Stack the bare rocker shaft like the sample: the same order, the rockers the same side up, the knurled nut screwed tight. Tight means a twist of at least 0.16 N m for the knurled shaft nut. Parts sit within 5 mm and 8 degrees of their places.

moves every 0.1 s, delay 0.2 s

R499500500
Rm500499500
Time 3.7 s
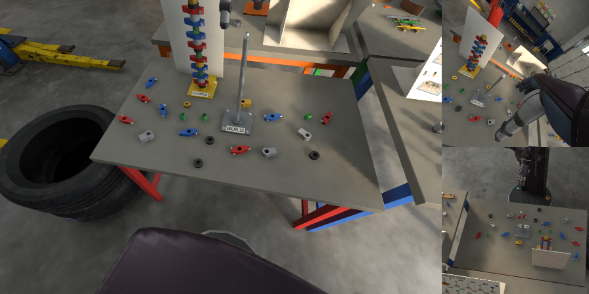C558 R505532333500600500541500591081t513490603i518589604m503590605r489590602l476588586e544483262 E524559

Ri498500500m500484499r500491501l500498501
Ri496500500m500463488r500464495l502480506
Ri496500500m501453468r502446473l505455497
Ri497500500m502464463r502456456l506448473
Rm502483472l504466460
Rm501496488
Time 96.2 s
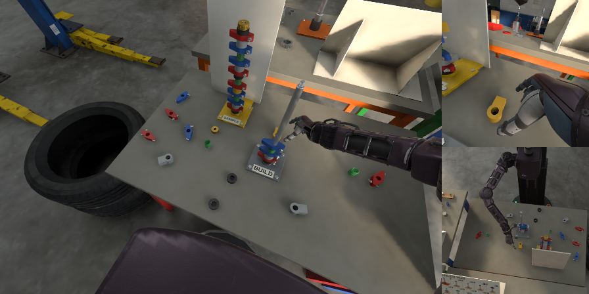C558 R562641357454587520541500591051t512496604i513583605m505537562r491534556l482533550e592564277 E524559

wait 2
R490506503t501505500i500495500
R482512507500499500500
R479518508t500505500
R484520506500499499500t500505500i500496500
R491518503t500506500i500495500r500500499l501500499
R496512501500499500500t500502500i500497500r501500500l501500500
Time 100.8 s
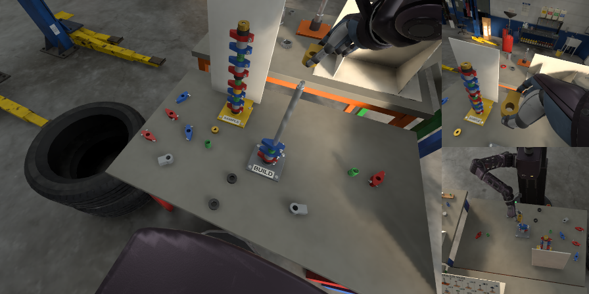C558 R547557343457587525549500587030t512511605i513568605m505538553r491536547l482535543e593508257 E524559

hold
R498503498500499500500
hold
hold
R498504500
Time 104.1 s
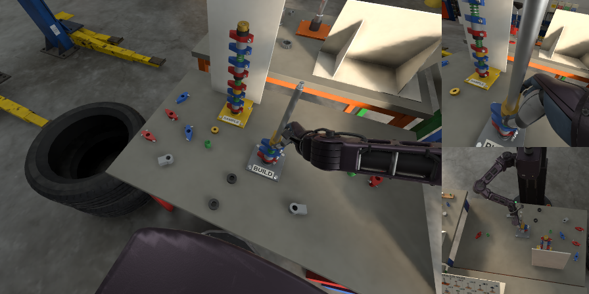C558 R542620333455587522544500590031t512510605i513569605m505538553r491536547l482535543e601551269 E524559

R502490498t501491500i500509500m500499502r500500501l500500501
R506483496m500499505r501497503l501498502e504483493
R513477493t500495500i500504500m500498506r500498505l500498504
R518475490500501500500m500499506r500499503l500499503
R521481489500504500500m500500505r500500502l500500502
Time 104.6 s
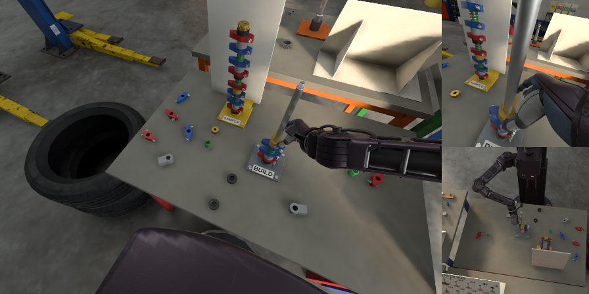C558 R543615333455587522544500590044t513501605i512578605m505537556r492534549l482534544e602548267 E524559

R522491489500508500500r500501503l500501503
R531501487500513500500
R542507485500517500500r500500504
R550513483499517500500r500500502
R552516484500516499500
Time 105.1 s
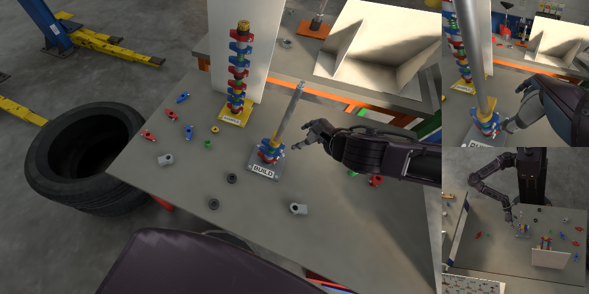C558 R556609327458586528555500583044t512501605i512578605m505536562r492534554l482534549e607543256 E524559

R552518484500515499500
R551519484500515499500
R551519484500515500500
R551519485500515500500
R551518485500515500500
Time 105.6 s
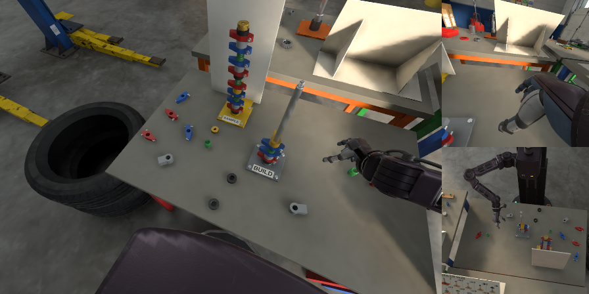C558 R582617320467587538575500566044t512501605i512578605m505536562r492534555l482534549e613550239 E524559

R551518485500515499500
R552519485500515499500
R551519485500515499500
R551519485500515500500
R549520485500516500500
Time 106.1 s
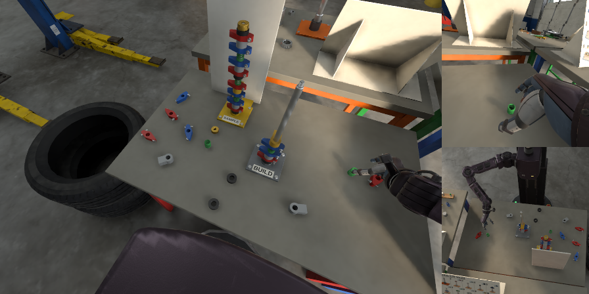C558 R608627313477586545589500545044t512501605i512578605m505536562r492534555l482534549e614555227 E524559

R547523486500517500500
R541526488500518499500
R527524492500516499500
R514519496500513499500
R504511499
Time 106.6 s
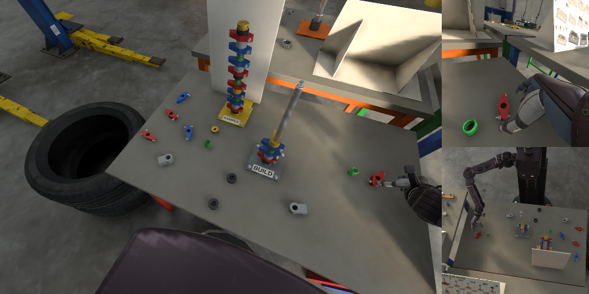C558 R631638306490586549598500519044t512501605i512578605m505536562r492534555l482534549e614560225 E524559

hold
hold
hold
R516504509
R533509518499500500500
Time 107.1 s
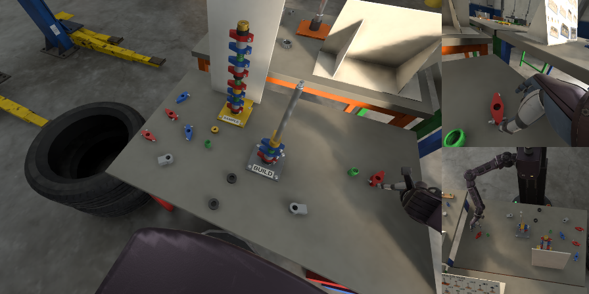C558 R634642306495586550599500511044t512501605i512578605m505536562r492534555l482534549e613563228 E524559

R544513524
R542514523
R527514515
R510514507
R496510509
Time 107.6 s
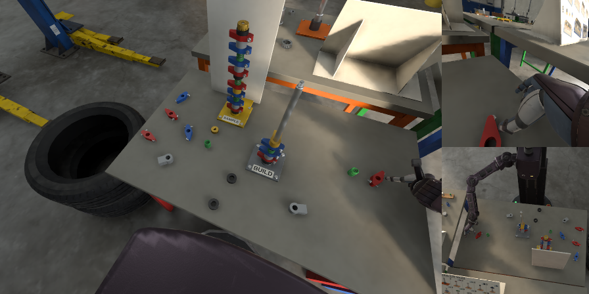C558 R650648314494587549599500511044t512501605i512578605m505536562r492534555l482534549e611567239 E524559

R490504516
R484500520
R480499518e496499512
R477499514
R477498510
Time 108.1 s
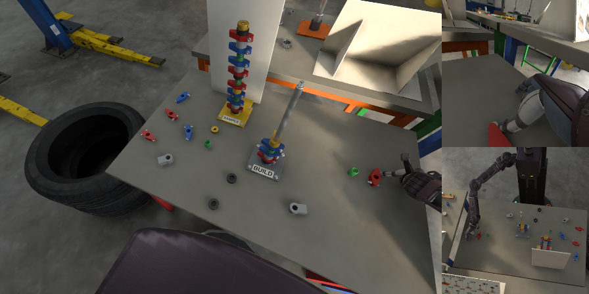C558 R647651321495587549599500511044t512501605i512578605m505536562r492534555l482534549e608572246 E524559

R486492504
R493486498
R489482482
R478483467e513484463
R471484458e512485457
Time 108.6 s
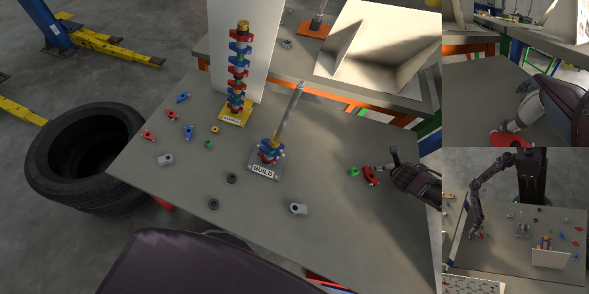C558 R640648323495587549599500511044t512501605i512578605m505536562r492534555l482534549e608570247 E524559

R472486460e508489461
R481492473e504494474
hold
R498500499
hold
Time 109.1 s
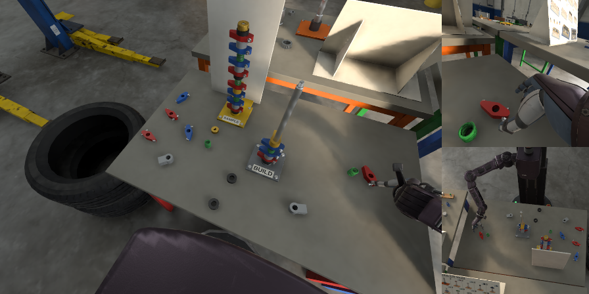C558 R630642308495587550599499511044t512501605i512578605m505536562r492534555l482534549e613564230 E524559

hold
R497506509500499500500t500510500i500489500l501499501
R495512519500497500500
R495519522500496500500i500489500
R496520518500496500500t500507500i500496500
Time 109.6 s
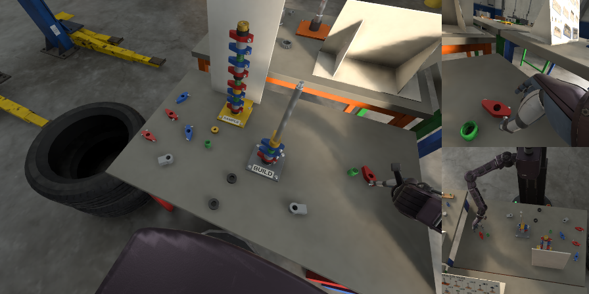C558 R629644310494587549599500512037t512505605i512572606m505536562r492534555l482533550e613564231 E524559

R498518509500497500500t500499500i500497500
R499511504t501506499i501490498m500500499r500500499l500500499e497512503
R499505500t500503500i500498500m500500501r500499500l500499500
Rt501507499i501493499m500500499l500500499
Rt500501500i500504501m500500501r500500501l500500501
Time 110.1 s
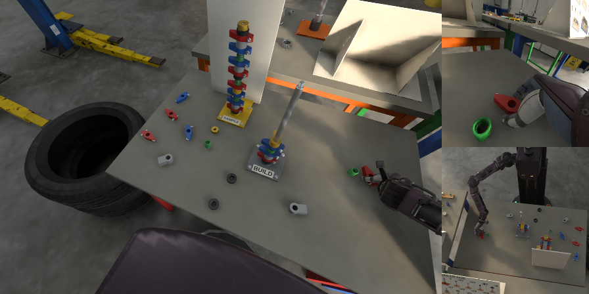C558 R628651315491587549599500517023t512513605i513560605m505536562r492534555l482533550e611570238 E524559

Rt500499500
hold
Rt500505500i499495500
hold
Ri500494500
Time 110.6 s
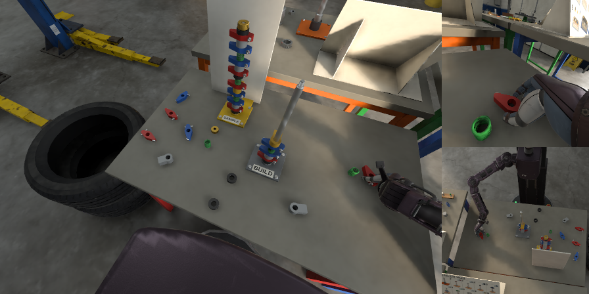C558 R628651315492587549599500517022t513515605i513563606m505536563r492534556l482533550e610571238 E524559

Rt500505500i500494500
Rt500503499i501496499
Rt501511498i502488497m500500498r500500498l500500498
Rt502518494i503481493m500500497
Rt502521493i503480492r500500497l501500498
R499497500t502522493i503479493m500500497l501501498
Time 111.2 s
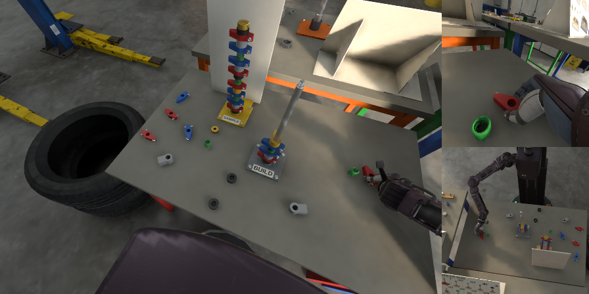C558 R628651315492587549599500517014t513520605i513557606m505536562r492534556l482533550e610571238 E524559

R500494500500499500500m500500497r500500498
R500488500r500500498l500500498
R499481500m500500497r500500498l500500498
R497475500501498500500
R496471501501495500500m500500497r500500498l500500498
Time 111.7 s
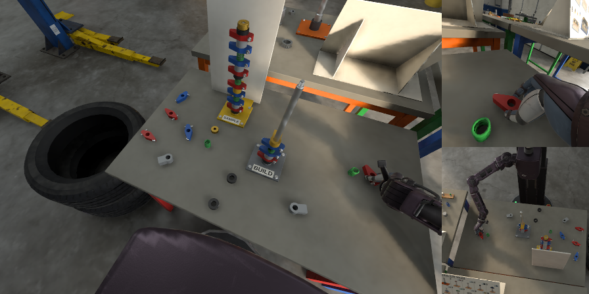C558 R628650315491587549598500517012t512521604i514556606m505536558r492534552l482534547e611570237 E524559

R490465502500490500500
R481457504500485500500e506474484
R472453506500483500500t504521493m500501499r500501498l500501499
R466452507500483500500
R464454508500483500500
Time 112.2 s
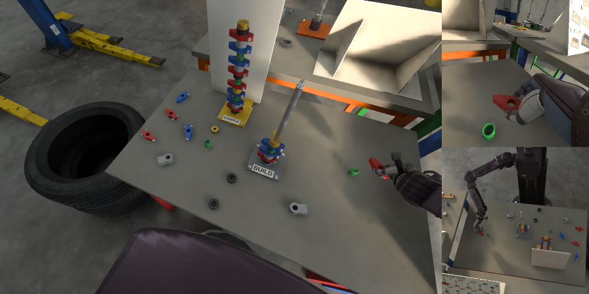C558 R624634316486587548596500529012t512521604i514556606m505537554r492534550l482533544e613561231 E524559

R463454509500483500500
R463455509500484500500i502479492m500500499r500501499l500501499
R463454509500484500500
R465454509500485500500e499478502
R466452509500486501500
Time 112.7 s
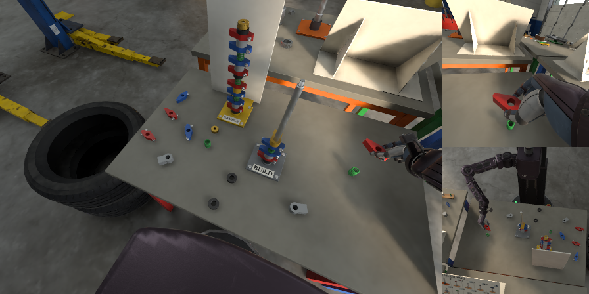C558 R607612320473587542584500554013t513522604i514556606m505537553r492535548l482535543e614552226 E524559

R467452510500486501500
R466452510500486500500
R467452509500487500500
R467452509500488500500
R466452509500488500500
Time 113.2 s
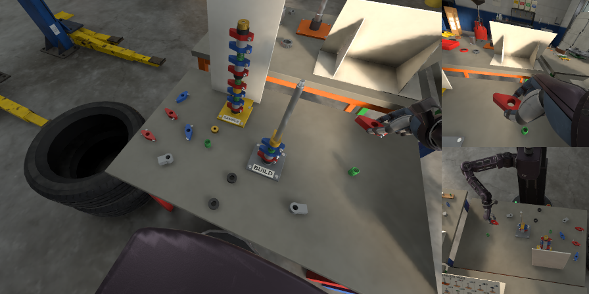C558 R591589324464587535569500572013t514522604i514556606m505537552r492536547l482535543e614542229 E524559

R464453509500489500500e493474516
R462456508500490500500
R459459508500491500500
R454465507500493500500
R449472507500495501500
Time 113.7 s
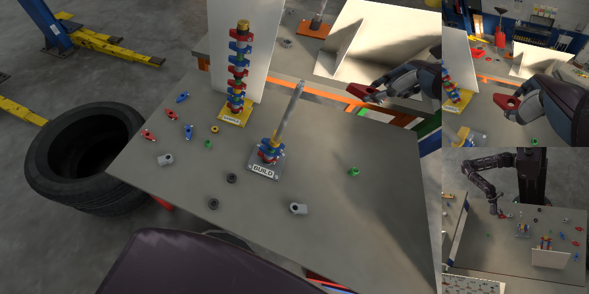C558 R574567328458587527554500584013t514522604i514556606m505537552r492536547l482535543e611531236 E524559

R445484505500496501500e483477528
R443496504500497500500
R451505502500496500500
R466510501500494500500t504521493r499501499
R482510501500494501500
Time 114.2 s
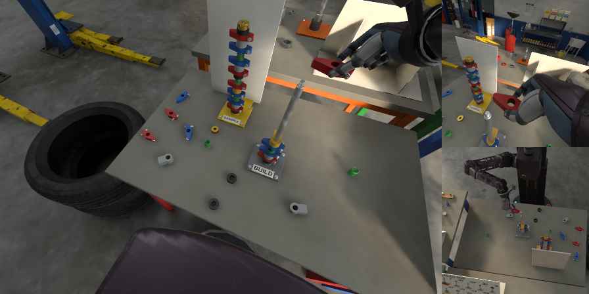C558 R550556331456587523546500589013t514522604i514556606m505537552r492536547l482535543e604520249 E524559

hold
hold
hold
hold
Rt500521493
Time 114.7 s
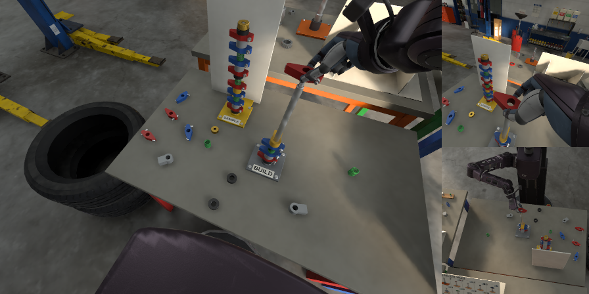C558 R541559331454586520540500591013t516522604i514556606m505537552r491536547l482535543e601520254 E524559

R499501499500499499500
R500505498500496499500
R500508498500496500500
R500510499
R500510500
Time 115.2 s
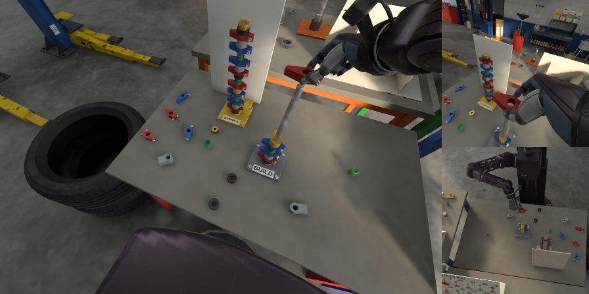C558 R541560331454587519538500593013t515522604i514556606m505537552r491536547l482535543e602520254 E524559

R499511500
R499516500
R498525500e503511504
R499538499e503518507
R499549499e505527509
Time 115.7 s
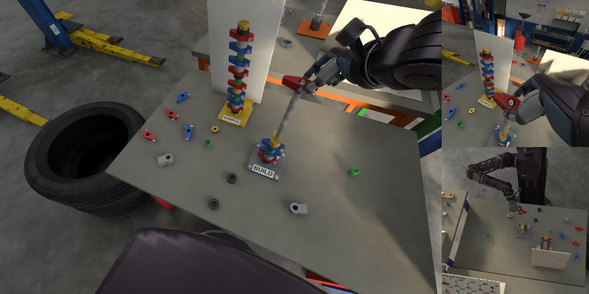C558 R541567331453587518537500593013t515522604i514556606m505537552r491536547l482535543e603524255 E524559

R499557500e506536510
R499559500e503539511
R499560499e501541510
R499560499e500543508
R499554499e500539506
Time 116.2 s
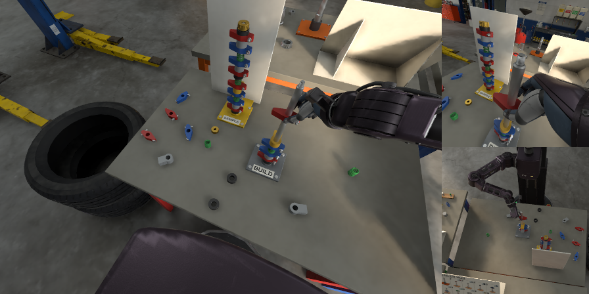C558 R541592331453587518537500593013t515522604i514556606m505537552r491536547l482535543e605537259 E524559

R499543499
R499528499
R499515499
R499506500
hold
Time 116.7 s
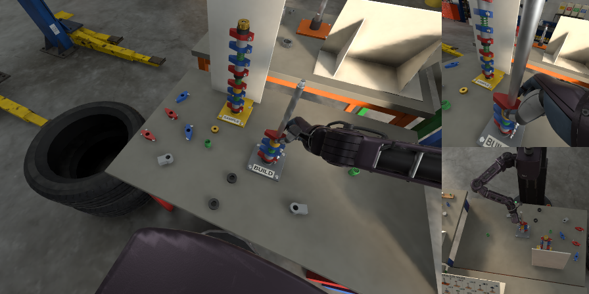C558 R541613331453587518537500593013t515522604i514556606m505537552r491536547l482535543e605554262 E524559

hold
R499499499
hold
hold
Rt501516496i501484495
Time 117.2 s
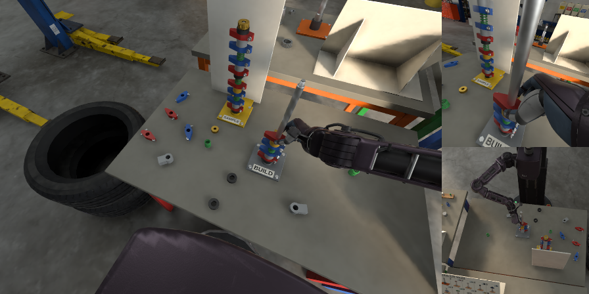C558 R541614331453587518537500593013t515522604i514556606m505537552r491536547l482535543e605555262 E524559

R499498499t500505499i500494499
R499497500t500499500i500501500
R500495499t500497500i501503500
R502489498t500495500i501505500
R505483497t499488500i500512500m500499504r500499504l500498502
R513477495t499490500i500510500m500498506r500499503l500499502
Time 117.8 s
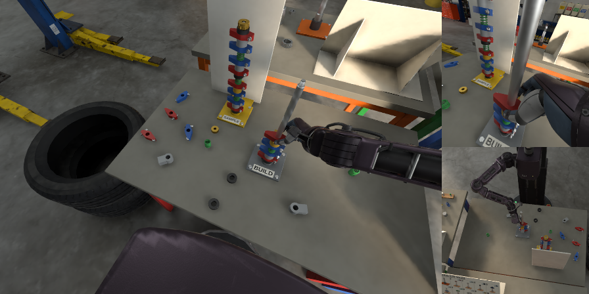C558 R541613331453587518537500593016t514520605i513558606m505537552r491536547l482535543e605555262 E524559

R520475492t499494500i499506500m500498506r500498506l500499504
R525478491500499500500t499499500m500500505r500500503e511477474
R529485492500498500500m500501504r500501503l501498503
R539491494500497499500r500500502l501499503
R549495496500496500500i500500499m500501502r500500502
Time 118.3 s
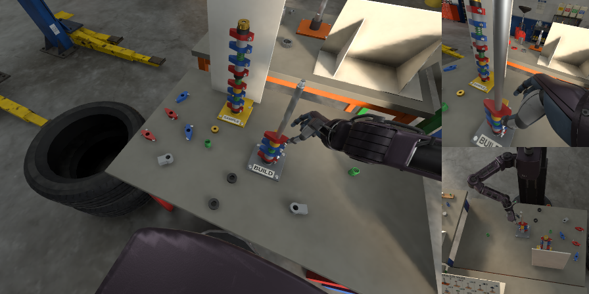C558 R549604328453586518537500593030t513509605i513569606m505535559r491534552l481534546e609547254 E524559

R555499497500497500500
R556504498r500499501l500500501e506495472
R555512498500501499500r500499501e505505477
R553518497500503499500e505516480
R551524495500504499500e504520483
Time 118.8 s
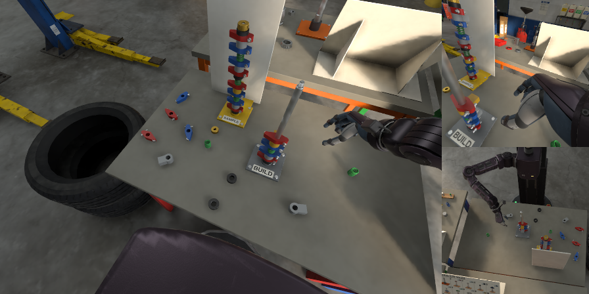C558 R572603326452586516532500595030t513510605i513569605m505537562r491535554l482533549e613542240 E524559

R550527494500505500500e502516489
R547530493500504500500
R545532492500504499500
R543535489500503499500
R542537487
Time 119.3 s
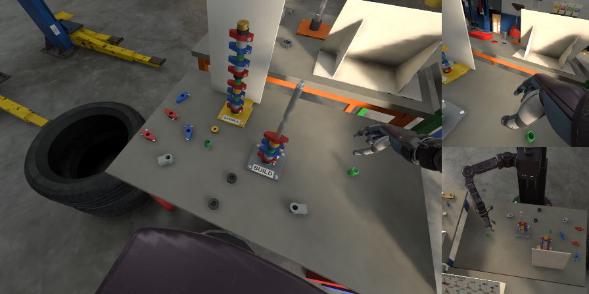C558 R597614324453586519538500592031t513510605i513569605m505537562r491534555l482533550e614549233 E524559

R539539487
R534540487
R524536490
R514529494
R505517498
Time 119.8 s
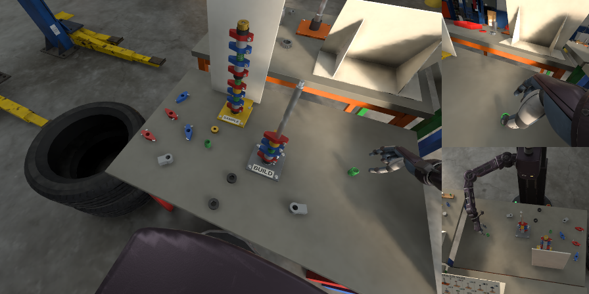C558 R618632318454586520541501591031t513510605i513569605m505537562r491534555l482533550e613564231 E524559

hold
hold
hold
hold
hold
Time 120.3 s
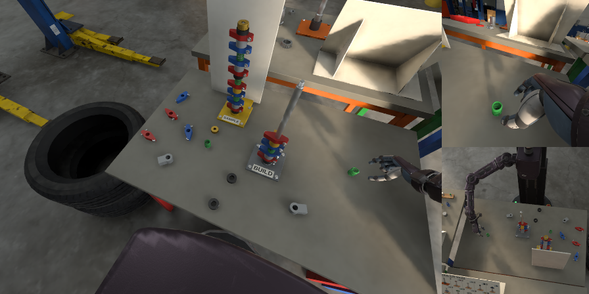C558 R621640317454587520540500591031t513510605i513569605m505537562r491534555l482533550e611571232 E524559

R499498501
hold
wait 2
R490506503t500505500i500495500
R481512506
R479519507i500495500
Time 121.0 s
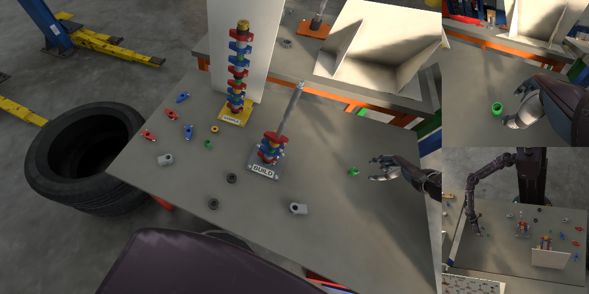C558 R621640317454587520541500591030t513510605i513569605m505537562r491534555l482533550e611571232 E524559

R484521506t500504500i500496500
R491518503
R495512501t500510499i500491499m500500498r500500499l501500499
R498506500t500503499i500497500m500499500r501500500l501500500
Rt501511498i501490498m500500499r500500499l500500499
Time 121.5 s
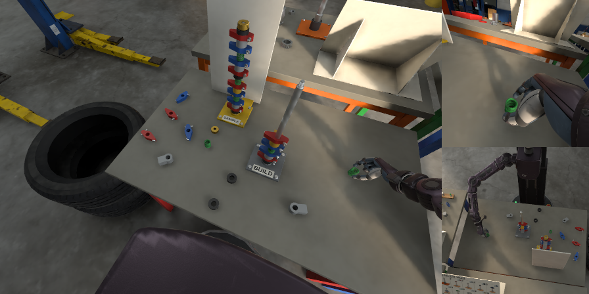C558 R614649320454587520540500591020t513516605i513562605m505537562r491534555l482533550e609576235 E524559

Rt500497501i500504501m500500501r500500501l500500501
Rt499496501
Rt499494501i499506501
Rt499499500i499496500
Rt500501500
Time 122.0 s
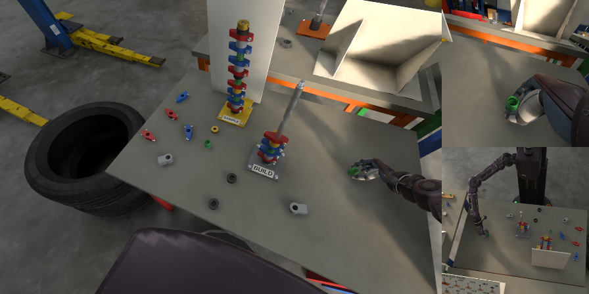C558 R614650320454587520540500591017t513519605i513560605m505537562r492534555l482533550e609577236 E524559

hold
Ri500494500
Ri501495500
Ri501494500
Ri501494500
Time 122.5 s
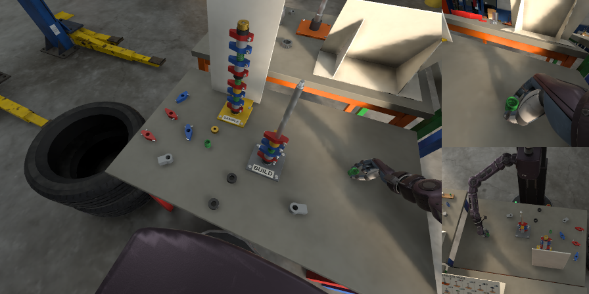C558 R614650320454587520541500591014t512519605i513554606m505537562r492534556l482533550e609577236 E524559

R499499500t500506499i500495499
Rt501515497i501489496m500500498r500500498l500500498
Rt502523493i503483492m500500497l501500498
R499497500t503523492i504481491r500500497
R500493500t503523492i504479491m500500497l501500498
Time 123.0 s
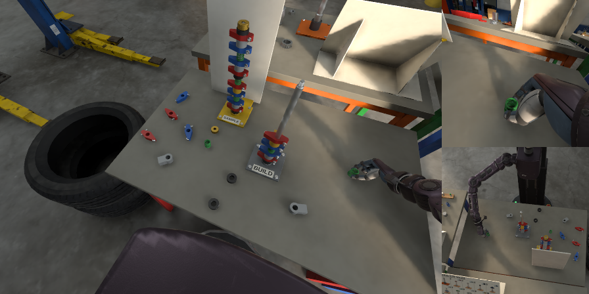C558 R614650320454587520541500591011t512520605i513551606m505537561r492534555l482533549e609577236 E524559

R500487500t502522493r500500498
R499481500m500500497r500500498l500500498e506483498
R498475500r500500498l500500498
R497470500
R493463501500499500500m500500498r500500498l500500498
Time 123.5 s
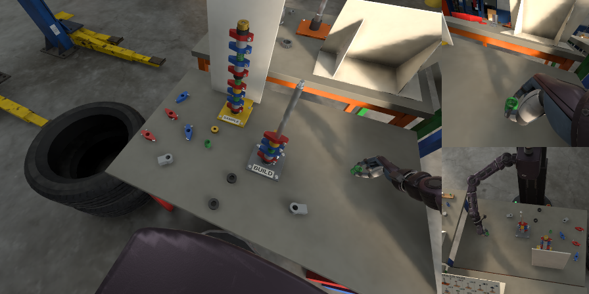C558 R614645320454587520540500591010t512522604i513551605m506537557r492534552l483533546e610573235 E524559

R487454501500498500500
R482448502500497500500
R477446503500497500500m500500498r500501498l500501499e504462491
R475446503500497500500
R474446504
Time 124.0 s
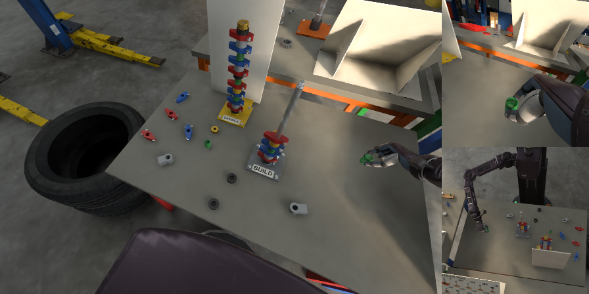C558 R610624320454587520538499592010t512522604i513551605m506537555r492534549l482533544e614559231 E524559

R473448503
R473448504499499500500
R473448504
R473448505500500501500
R472449505500501501500t503522493m500501499r500501499l500501499
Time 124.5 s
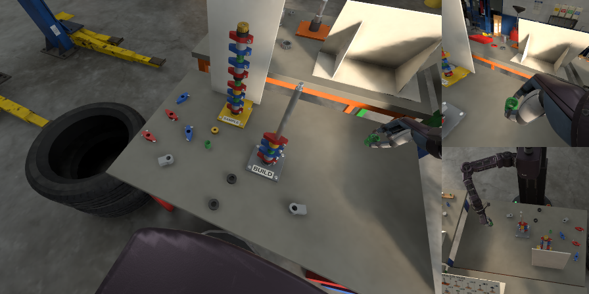C558 R598600322454587518536500593010t512522604i513551605m506537553r492535548l482534544e614546228 E524559

R469450505500502500500
R465454506500502500500
R461457507500502500500e493476513
R457461507e491474517
R452466507500501500500e490473519
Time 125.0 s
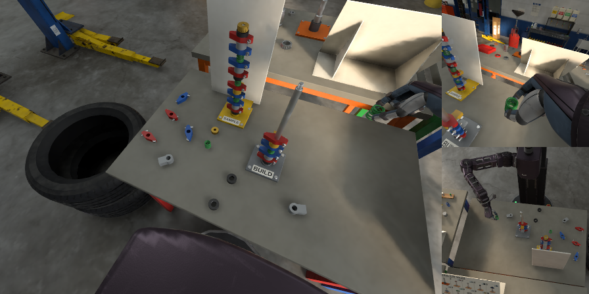C558 R583576325454587520539500592010t513522604i513551605m506538552r492536547l482535543e613537229 E524559

R449471507e489474522
R447477507
R446481508
R444485508
R449489507e479478530
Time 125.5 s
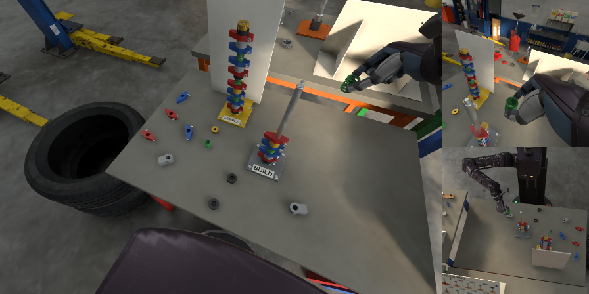C558 R560561328455587520540499592010t513522604i513551605m506538552r492536547l482535543e608523239 E524559

R459496505e482483524
R474500503
R487501501
hold
hold
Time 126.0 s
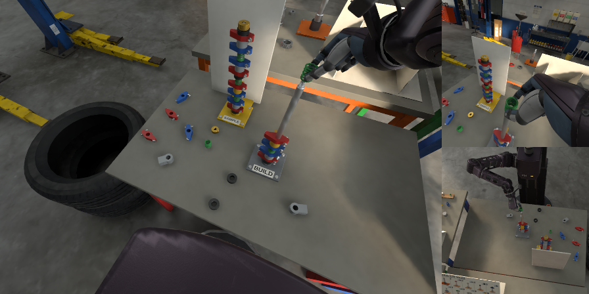C558 R541558331455587520540500592010t513522604i513551605m506538552r492536547l482535543e600514252 E524559

hold
hold
hold
R499501500
hold
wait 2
